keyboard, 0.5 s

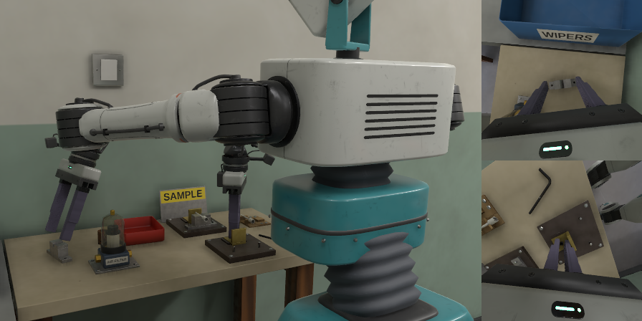R -7 411 1212, 0 100 0, -11 0 -99, 13. L -423 383 1113, -27 93 -26, -68 0 73, 72. Base. Camera 1249, 0 18 98, 100 -2 0

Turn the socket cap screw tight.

R> q58 j1
